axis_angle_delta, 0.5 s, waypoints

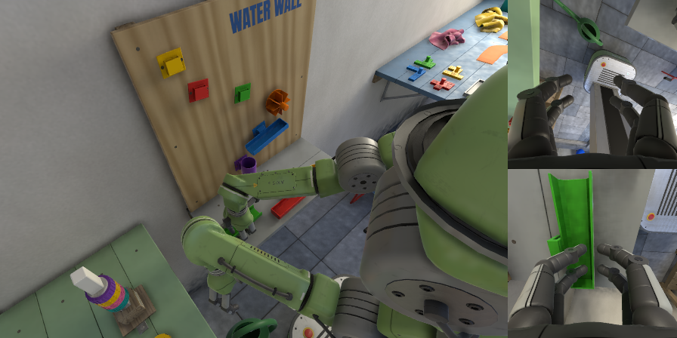R 479 174 750, 7 1 -100, -100 -6 -7, 14, tips 19 -15 146, 18 15 146, -18 15 146, -18 -15 146. L 308 304 846, -16 -8 -98, 33 -94 2, 60, tips 19 38 146, 18 -38 146, -18 -38 146, -18 38 147. Base. Camera 101 379 1559, 52 -39 -76, -65 -76 -5

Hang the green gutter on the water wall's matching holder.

right position: 0.0 0.0 -0.8; rotation: -0.96 -0.19 -0.20 0.7; gripper: 0.1; thumb: 0.0 0.7 0.0; index: 0.0 -0.8 0.0; middle: 0.0 -0.6 0.0; ring: 0.0 0.7 0.0
left position: 0.0 0.0 0.0; rotation: -0.30 -0.94 -0.15 0.5; gripper: 6.0; thumb: 0.0 -0.1 0.0; index: 0.0 0.0 0.0; middle: 0.0 0.0 0.0; ring: 0.0 0.0 0.0
base: 0.0 0.0 0.0
